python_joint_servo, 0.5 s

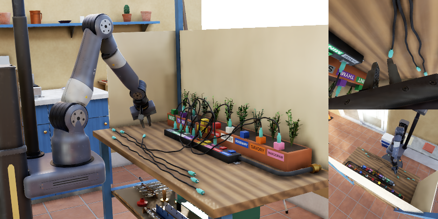R joints -21 31 107 59 21 70, 477 235 79, 34 46 -82, -93 26 -24, 20. Torso joints 492. Base. Camera -290 -1504 505, 44 88 -19, 89 -45 -4
arm.servo_j([-0.368, 0.548, 1.867, 1.036, 0.364, 1.223])
arm.gripper.move(0.020)
torso.move(0.492)
base.move(0.000, 0.000, 0.000)

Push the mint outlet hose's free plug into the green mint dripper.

arm.servo_j([-0.357, 0.593, 1.952, 1.640, 0.410, 0.880])
